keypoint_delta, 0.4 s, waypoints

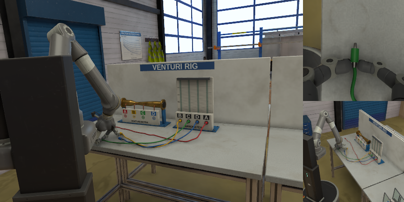R -326 472 1266, -36 88 31, 52 -8 85, 8, tips 0 -15 158, 30 125 157, 0 17 160, -30 121 161. Base. Camera 479, -1 20 98, 100 6 0

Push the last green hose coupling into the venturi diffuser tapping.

R502499503502499505493501491t500510494i500493505m500483490r500500499
